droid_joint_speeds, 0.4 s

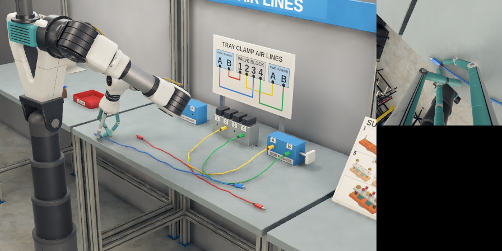R joints 49 26 -80 102 -120 65 -18, 364 131 16, 0 42 -91, -1 -91 -42, 46, tips 0 53 154, 15 9 199, -15 9 199. Torso joints 492. Base. Camera -1097 -1633 980, 70 61 -38, 66 -75 0

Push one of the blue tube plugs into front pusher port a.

[0.00, 0.00, 0.00, -0.01, 0.00, 0.00, -0.01, 0.75, 0.000, 0.000, 0.000, -0.014, -0.006, 0.003, 0.016, -0.003, 0.001, 0.000, 0.000, 0.000, 0.000]
